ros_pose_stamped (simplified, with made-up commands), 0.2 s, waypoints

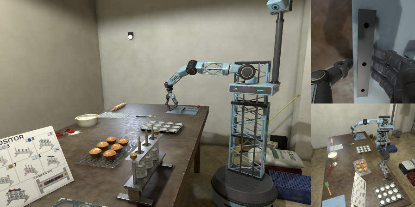R 24 -848 29, -3 12 -99, -31 94 12, 45, tips 0 -35 176, 30 32 178, 0 33 178, -30 33 178. Base. Camera 1978 533 566, -75 -63 -20, -64 77 -3
pose: {position: {x: 0.0239, y: -0.8482, z: 0.0290}, orientation: {x: 0.160, y: -0.985, z: -0.061, w: 0.006}}
gripper: {position: 0.0447}
thumb: {thumb_x: 0.0000, thumb_y: -0.0352, thumb_z: 0.1759}
index: {index_x: 0.0303, index_y: 0.0324, index_z: 0.1781}
middle: {middle_x: 0.0000, middle_y: 0.0328, middle_z: 0.1778}
ring: {ring_x: -0.0303, ring_y: 0.0325, ring_z: 0.1778}
base: {forward: 0.0000, left: 0.0000, turn_left: 0.000}

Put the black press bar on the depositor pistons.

pose: {position: {x: 0.0257, y: -0.8526, z: 0.0286}, orientation: {x: 0.160, y: -0.985, z: -0.061, w: 0.006}}
gripper: {position: 0.0301}
thumb: {thumb_x: 0.0000, thumb_y: -0.0262, thumb_z: 0.1759}
index: {index_x: 0.0303, index_y: 0.0234, index_z: 0.1781}
middle: {middle_x: 0.0000, middle_y: 0.0248, middle_z: 0.1778}
ring: {ring_x: -0.0303, ring_y: 0.0245, ring_z: 0.1778}
